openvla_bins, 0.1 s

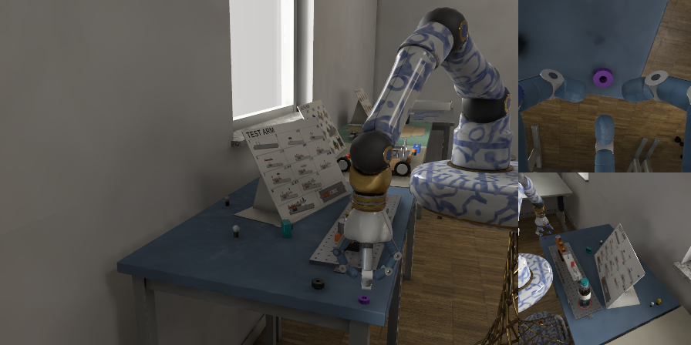R 204 208 835, 2 97 23, 74 14 -66, 34, tips 0 -25 133, 21 12 132, -21 12 132. Base. Camera 445, -2 -97 -24

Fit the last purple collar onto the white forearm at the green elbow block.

128 135 130 128 128 128 61 128 128 128 128 128 128 128 128 128 128 128 128
